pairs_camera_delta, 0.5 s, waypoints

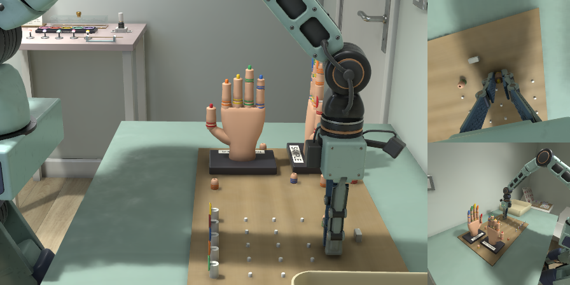R 191 154 1044, -1 94 35, 0 35 -94, 16. Base. Camera 546, 0 -94 -35

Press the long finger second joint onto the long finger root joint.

position x=-2 y=-23 z=-3 rotation rx=+0.0 ry=+0.0 rz=-0.1 grip=-16 | base forward=+0 left=+0 turn_left=+0.0
